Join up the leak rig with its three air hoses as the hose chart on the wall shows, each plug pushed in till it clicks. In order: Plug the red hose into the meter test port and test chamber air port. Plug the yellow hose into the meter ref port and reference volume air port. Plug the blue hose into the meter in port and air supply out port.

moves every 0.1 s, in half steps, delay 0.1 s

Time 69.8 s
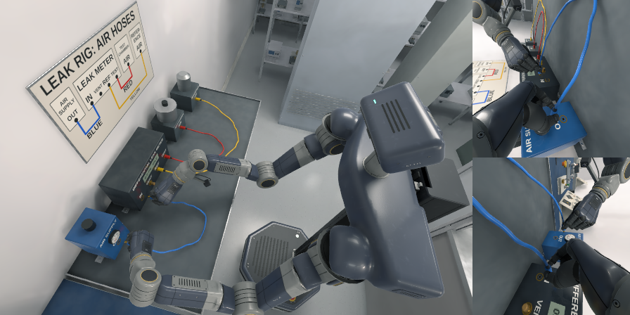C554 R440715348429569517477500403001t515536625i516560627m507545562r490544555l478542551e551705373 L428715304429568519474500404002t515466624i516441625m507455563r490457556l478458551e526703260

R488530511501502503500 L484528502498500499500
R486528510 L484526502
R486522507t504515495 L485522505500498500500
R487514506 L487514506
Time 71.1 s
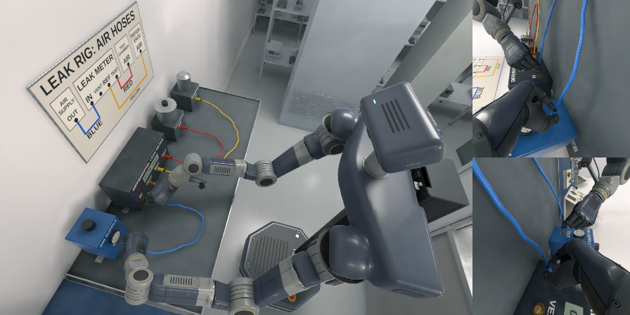C554 R435722350429568518476500403002t517535625i516559627m507545562r490544555l478542551e549704374 L423722305430569519474500403002t515466624i516441625m507455563r490457556l478458551e523702262

hold
hold
hold
R499498502500496500500 L499498504
R494498501501494503500 L498498506
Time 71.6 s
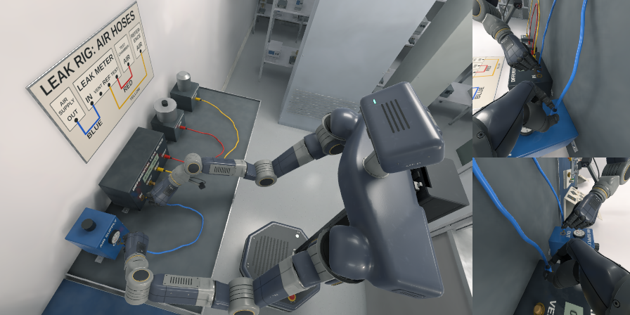C554 R435722350429568517477500403002t517535625i516560626m507545562r490544555l478542551e549703374 L423722305430569519474500403002t515466624i516441625m507455563r490457556l478458551e523701262

R493498500501496503500 L496498507
R496500499500498500500 L496500507500502500500
R496498499t500515495 L497498505
R497500501 L499498504
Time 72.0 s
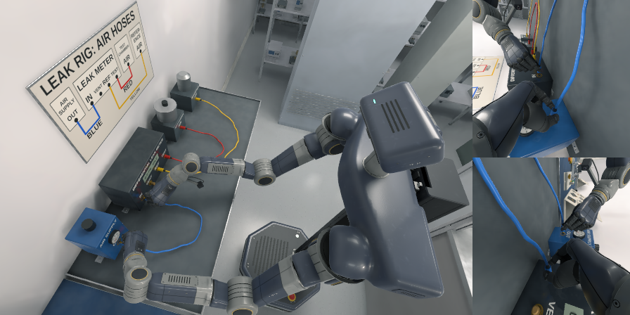C554 R433722350428567516479500402002t517535625i516560626m507545562r490544555l478542551e547702375 L422723306430569519474500404002t515466624i516441625m507455563r490457556l478458551e522700263

R498498499 L501498506
R499498497 L501498506
R500498500 L501498503
R502498504 L501498498
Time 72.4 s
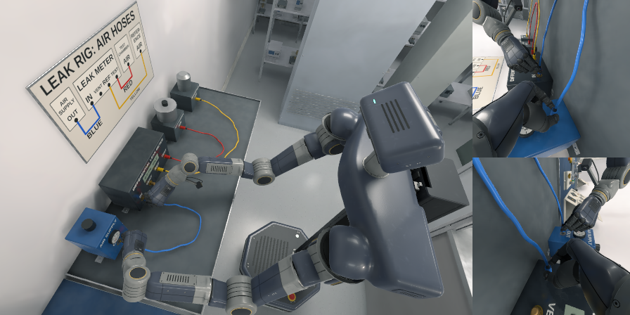C554 R432722349428567516479500402002t516535625i516559626m507545562r490544555l478542551e547701374 L421722307430569519474500404003t515466624i516442625m507455563r490457556l478458551e521700263

R503498507 L501498496
R502498508 L498498496
R498498506 L496498502
R493498503 L496496507
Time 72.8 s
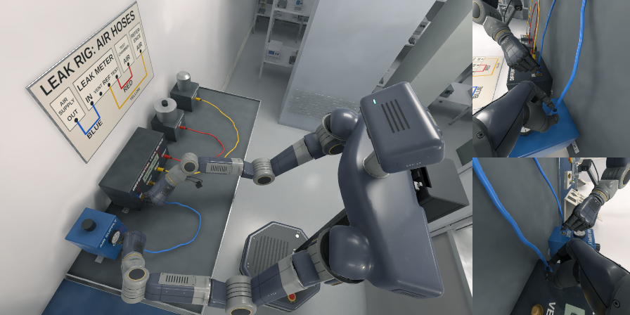C554 R432722350428567516479500402000t515537624i516558626m507545562r490544555l478542551e547701375 L420723306430569519473500404002t515466624i516441625m507455563r490457556l478458551e521699263

R493498503t502515495i502485495 L496496507
Rt502518493i503482493 Lt501482494i503516495
Rt502521492i503480492 Lt500479492i503518493
Rt503524490i504477490 L499498502t501477491i504521492
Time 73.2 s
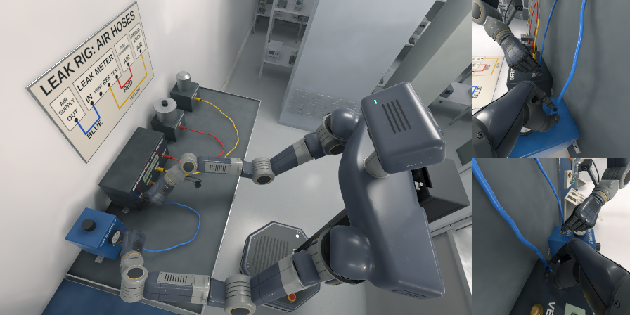C554 R431722350428567516479500402000t515537624i516558626m507545562r490544555l478542551e546700375 L420722306430569519474500404002t516466624i516442626m507455562r490457556l478458551e520699264

Rt504526488i505474488 Lt501475489i504524489
Rt505528487i506472486 Lt501473488i504527487
Rt503521492i503478491 Lt502472487i501528486
R501498503t504528487i505471486 L499498504t503468485i504532483
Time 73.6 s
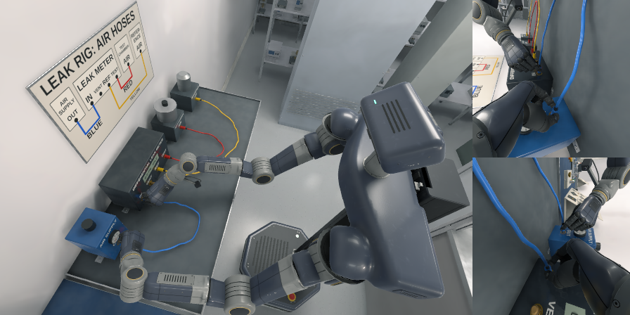C554 R431722350428567516479500402000t515537624i516558626m507545562r490544555l478542551e546700375 L420723306430569519474500404001t515465624i517441626m507455562r490457556l478458551e520699264

R495498504t505532484i507468483 L493498503t504467484i506533482
R491500506t505534483i507466482 L489498502
R489500510 L487500501
R485500512 L484500502
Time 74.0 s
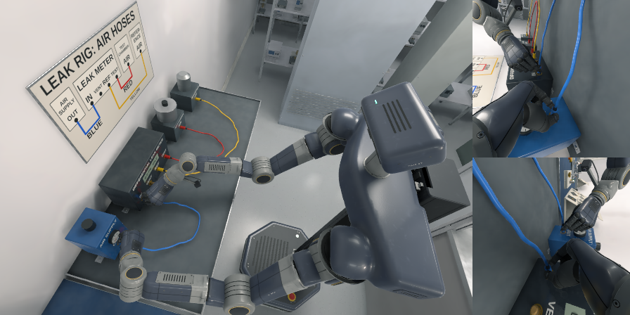C554 R430722350428568515479500402000t516537624i516558626m507545562r490544555l478542551e545699375 L419723306430569520473500404001t516464624i517441626m507455562r490457556l478458551e519697264

R482500512 L482500502
R480500513 L481500504499498502500
R477500514 L478500505
R480502513 L478500505
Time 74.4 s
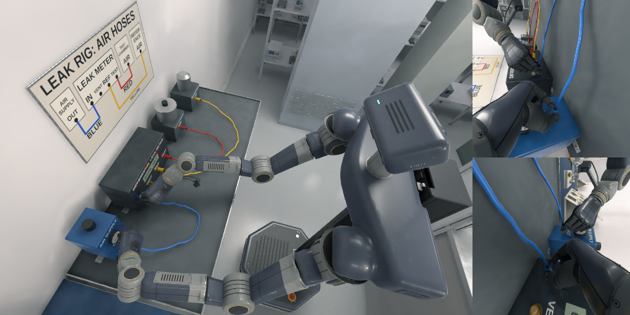C554 R429722350428568515480500402000t517536624i516558626m507545562r490544555l478542551e543696375 L417723307431569519473500404001t516464624i517441626m507455562r490457556l478458551e517695265

Ri507464481
hold
hold
R494500506499500502500 L494500501
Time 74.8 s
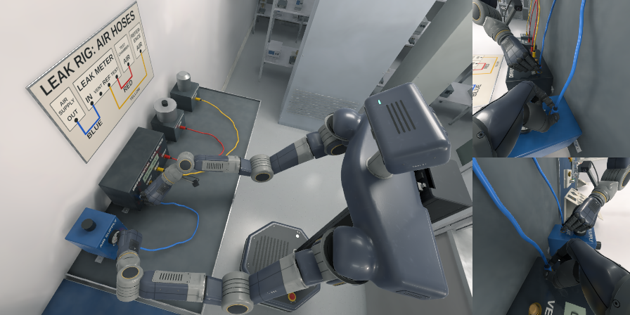C554 R429722351428568515480500402000t517536625i516559626m507545562r490544555l478542551e543696375 L417723307430569519473500404001t517464624i517441626m507455562r490457556l478458551e517695265

R504498501 L506500502500500500500
R510498499500500500500 L509500501
R513498499 L512498500
L512498500
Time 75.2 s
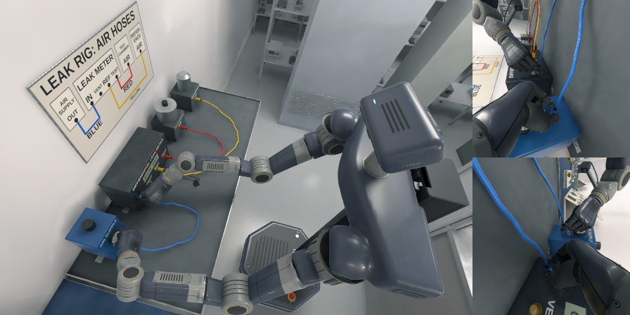C554 R429722351428568515480500402001t516536624i516559627m507545562r490544555l478542551e545699375 L418723307431569520473500404001t515464624i516442626m507455562r490457556l478458551e518697264

Rt503527487i506469485 Lt504470486i505531484
Rt503528487 Lt505468485i506532483
Rt504531485i507466482 Lt505467484i506534482
R506496502t505535483i508463480 L506496502 B500500500
hold
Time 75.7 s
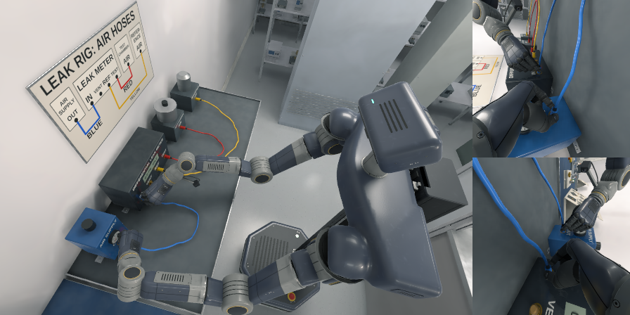C554 R429722350428568515480500402001t516536624i516559626m507545562r490544555l478542551e545699375 L418723307431569519473500404001t515464624i516442626m507455562r490457556l478458551e519697264

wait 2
R507496500t504530486i506468484 L507496500t504471487i505529485
R508498498t501513495i502486495 L509498501t502487496i502513495
R507498500t500499500i500501500 Lt500501500i500499500
Rt500498500i500502500 L506498502t500502500i500498500
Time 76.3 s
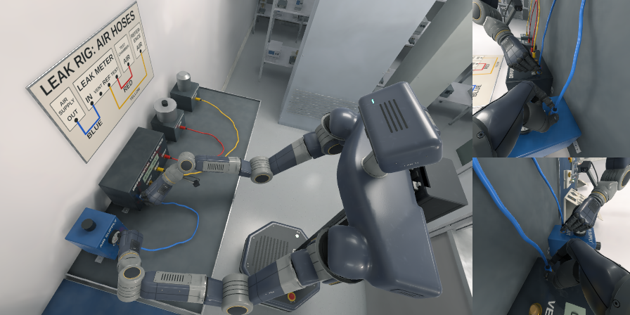C554 R430722350428568515480500402003t515534625i515561627m507545562r490544555l478542551e545699375 L418723307430569519473500404004t515466624i516440626m507455562r490457556l478458551e519698264

R506492502t501497500i500503500 L506494502t500502500i499497500
R509486501t500497500i499503500 L509486501t501503500i500497500
R517474499t500492500i499508499m500499504r500498504l500498503 L517472497t500507500i499493500m500501504r500502504l500501503
R531462496i499506499r500499503 L529460493t500506500r500501503
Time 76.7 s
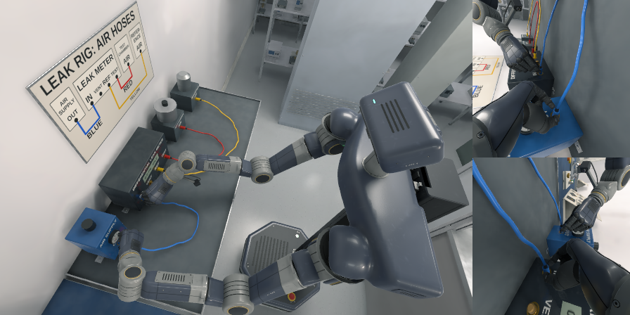C554 R431719350428568515480500402009t516530625i515565626m507544563r490543556l478542551e545700375 L420720306431569519473500404009t515470624i516436626m507455563r490457556l478459551e519698264

R549450494t499496500i500503499m500499508r500498506l501498506 L547450483m500501508r500502507l501502506
R567446493m500500505r500499503l501500504 L563446477m500500505r500500504l501500504
R581444493r500497504l501500502 L575442470i500500499m500500504r500500504l500500503
R587442495m499500502r500498503l500500502 L580442469m500500502r500500502l500500502
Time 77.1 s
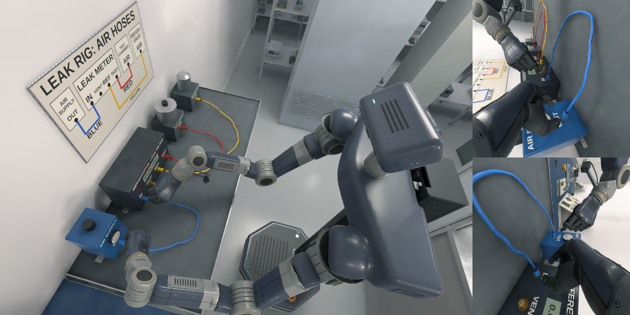C554 R444708349428567515480500402014t515526625i515568626m507544570r490541562l479540556e552706375 L432709301430569519473500404015t515474624i515432626m507456570r490458563l478460557e526703259

R584444495m499500502r500499503 L578444468i500501500m500500502r500500502
R578450494m500500502 L572448471m500500502
R560462496i500499500m500500502r500500502l500500501 L555462478m500500502r500501501l501500501
R539474499m500500502r500501502l500500501 L537474488r500501501
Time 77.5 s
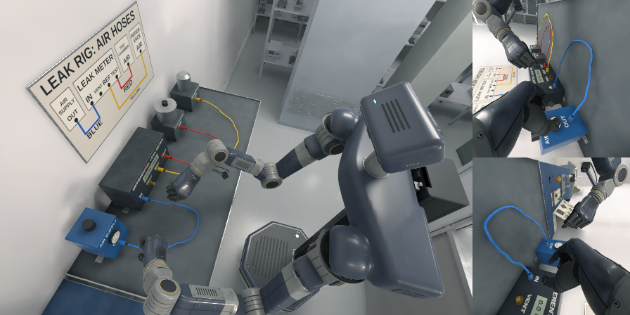C554 R461697347428567515480500402014t515526625i515568626m506543572r490539565l478540558e557710375 L448697295430569519473500404014t515474624i515433626m507456573r490459565l478460559e532707255

R519488500m500500502 L518486495m499500502
Lr500501501l500501501
Rl501499501 Lm500500501
R503498502 Lr500500501
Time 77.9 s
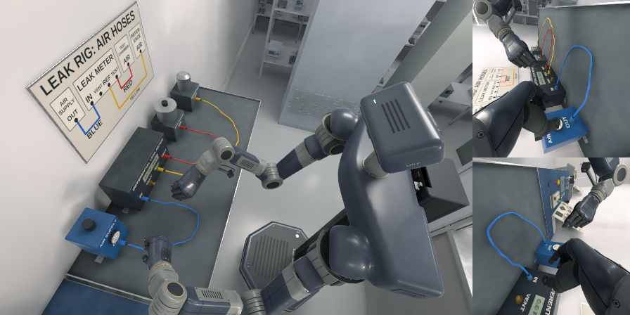C554 R462696347428568515480500402014t515526625i515568626m506543574r490540566l479539559e557710375 L449697294431569519473500404014t515474624i515433626m506457574r490460566l478461560e532707255

L504498501
hold
hold
hold
hold
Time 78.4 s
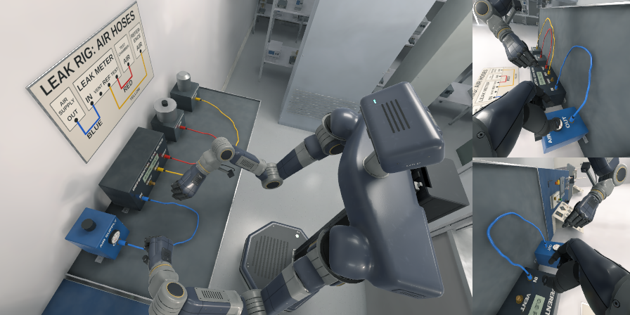C554 R463696347428568515480500402014t515526625i515567626m506543574r490540566l479539560e557710375 L449697294431569520473500404014t515474624i515433626m507457574r490460566l478461560e532707255

hold
hold
hold
hold
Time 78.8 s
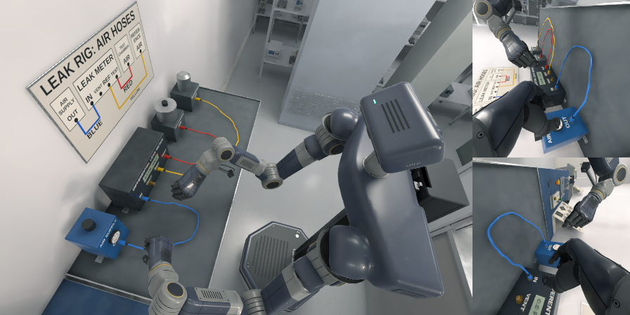C554 R463696347428568515480500402014t515526625i515567626m506543574r490540566l479539560e557710375 L449697294431569520473500404014t515474624i515433626m507457574r490460566l478461560e532707255

hold
hold
hold
hold
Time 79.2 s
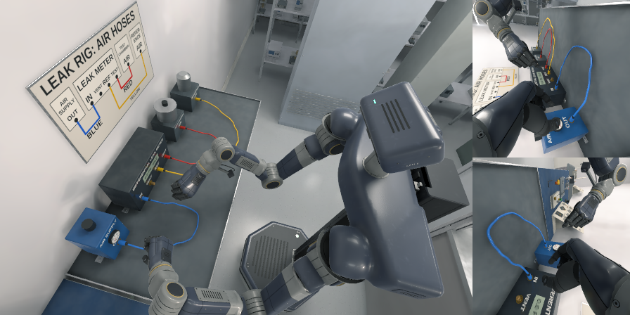C554 R463696347428568515480500402014t515526625i515567626m506543574r490540566l479539560e557710375 L449697294431569520473500404014t515474624i515433626m507457574r490460566l478461560e532707255

done
